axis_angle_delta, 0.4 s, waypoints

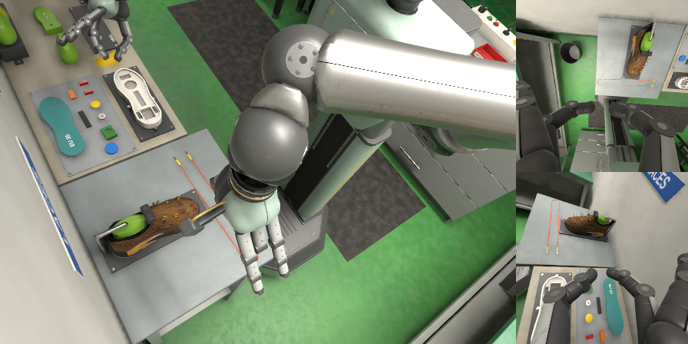R 533 -354 1096, 36 76 -55, 88 -8 47, 13, tips 0 -16 145, 23 103 129, 0 14 147, -23 103 129. L 548 200 1257, 0 0 -100, 0 -100 0, 17, tips 0 18 129, 23 -101 131, 0 -17 130, -23 -101 131. Base. Camera 713 323 1779, -41 -30 -86, -82 54 20

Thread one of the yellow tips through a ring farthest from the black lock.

right position: 5.7 14.5 -3.5; rotation: 0.69 -0.08 0.72 8.7; gripper: 1.3; thumb: 0.0 0.0 0.0; index: 0.0 0.0 0.0; middle: 0.0 0.0 0.0; ring: 0.0 0.0 0.0
left position: 0.0 0.0 0.0; thumb: 0.0 0.0 0.0; index: 0.0 -0.2 -0.2; middle: 0.0 0.0 0.0; ring: 0.0 -0.2 -0.2
base: 0.0 0.0 0.0
